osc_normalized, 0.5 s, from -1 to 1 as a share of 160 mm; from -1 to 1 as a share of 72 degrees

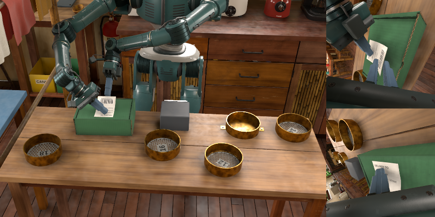R 526 -172 98, -9 68 -73, 11 -72 -68, 0. L 439 -182 125, 73 3 -68, -68 -10 -73, 13. Base. Camera 1724 286 1010, -80 -14 -58, -18 98 1

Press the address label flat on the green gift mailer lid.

[-0.211, -0.030, -0.004, 0.000, 0.000, 0.000, 1.00, -0.241, 0.451, 0.346, 0.001, 0.006, 0.004, 0.76, 0.000, 0.000, 0.000]
